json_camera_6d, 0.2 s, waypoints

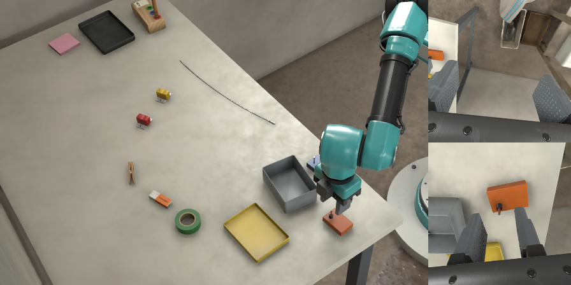R 275 132 1377, 9 66 74, 60 56 -57, 38. L 543 27 1115, 9 66 75, 60 57 -57, 94. Camera 2021, -9 -66 -75
{"right": {"position": [0.275, 0.132, 1.377], "rotation": [0.798, -0.496, 0.342, 0.596, 0.563, -0.573], "gripper": 0.038}, "left": {"position": [0.543, 0.027, 1.115], "rotation": [0.798, -0.498, 0.340, 0.596, 0.567, -0.568], "gripper": 0.094}}

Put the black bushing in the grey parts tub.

{"right": {"position": [0.270, 0.151, 1.396], "rotation": [0.798, -0.498, 0.340, 0.596, 0.567, -0.569], "gripper": 0.038}, "left": {"position": [0.543, 0.027, 1.115], "rotation": [0.798, -0.498, 0.340, 0.596, 0.568, -0.568], "gripper": 0.094}}
